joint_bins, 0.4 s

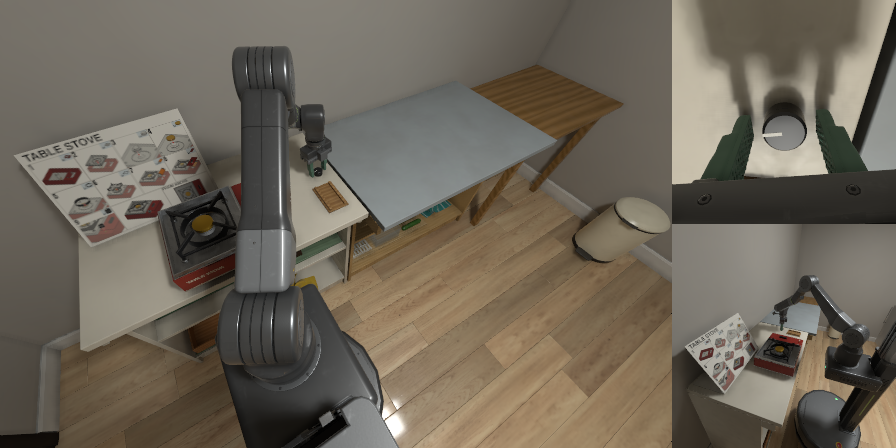R joints 28 67 58 0 55 -40, 598 -365 19, 0 0 -100, 21 -98 0, 50. Torso joints 500. Base. Camera -104 -39 732, 51 -29 -81, -50 -86 0

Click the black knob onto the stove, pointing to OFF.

128 128 128 128 128 128 1 128 128 128 128
